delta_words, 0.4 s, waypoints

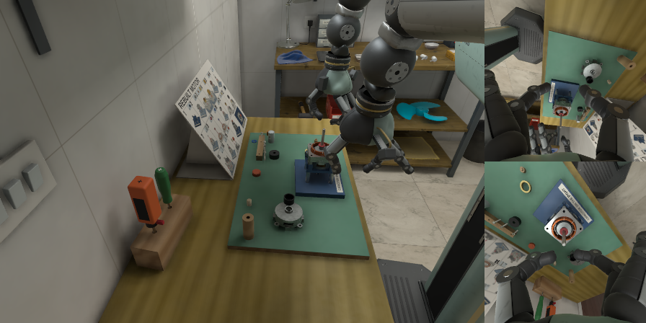R 214 400 740, -6 100 -6, 68 0 -73, 25, tips 0 -22 129, 23 103 129, 0 20 131, -23 102 129. L 214 380 503, 0 99 17, -100 0 -1, 45, tips 0 32 145, 23 -102 129, 0 -30 146, -23 -102 129. Base. Camera 1459, -2 58 82, 100 4 0

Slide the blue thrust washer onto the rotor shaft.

R up 4 tipaway 0 open 1t500500500i500500500m500500500r500500501 L right 0 ccw 1 open 1t500501500i500500500m500500500r500500500 B499501500
